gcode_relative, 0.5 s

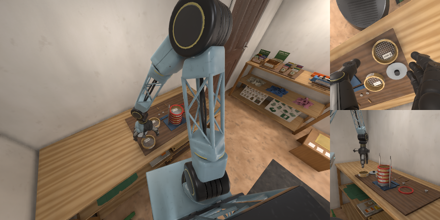R 452 190 145, -1 -1 -100, 21 98 -1, 136, tips 0 -81 176, 30 78 178, 0 79 178, -30 78 178. Head -17 48. Camera 16 181 884, 64 -20 -74, -29 -96 0

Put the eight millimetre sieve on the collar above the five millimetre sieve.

G91 G1 X-0.4 Y1.8 Z-58.6 A-0.4 B0.0 C2.2 S135.8
